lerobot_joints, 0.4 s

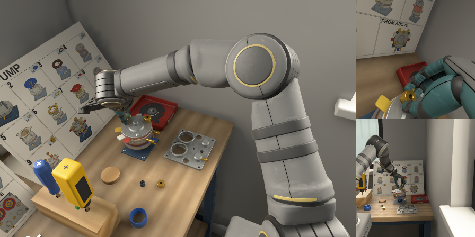R joints -121 -43 -126 94 -82 56 91, 534 -232 106, 1 -1 -100, 46 -89 1, 10, tips 10 28 104, 20 50 105, 5 51 105. Torso joints 573. Base. Camera 143 204 638, 33 -64 -69, -90 -43 -3
{"j1.pos": -121.0, "j2.pos": -43.3, "j3.pos": -126.1, "j4.pos": 94.1, "j5.pos": -81.7, "j6.pos": 55.6, "j7.pos": 91.1, "grip.pos": 13, "thumb_x.pos": 9.8, "thumb_y.pos": 27.8, "thumb_z.pos": 104.1, "index_x.pos": 20.3, "index_y.pos": 50.1, "index_z.pos": 104.8, "middle_x.pos": 5.0, "middle_y.pos": 51.1, "middle_z.pos": 104.9, "t1.pos": 572.6, "forward.pos": 0.0, "left.pos": 0.0, "turn_left.pos": 0.0}

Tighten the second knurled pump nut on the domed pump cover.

{"j1.pos": -131.3, "j2.pos": -51.3, "j3.pos": -127.5, "j4.pos": 80.0, "j5.pos": -79.4, "j6.pos": 78.5, "j7.pos": 110.3, "grip.pos": 0, "thumb_x.pos": 22.8, "thumb_y.pos": 51.8, "thumb_z.pos": 94.1, "index_x.pos": 17.6, "index_y.pos": 39.3, "index_z.pos": 100.7, "middle_x.pos": 4.6, "middle_y.pos": 40.7, "middle_z.pos": 99.8, "t1.pos": 573.3, "forward.pos": 0.0, "left.pos": 0.0, "turn_left.pos": 0.0}
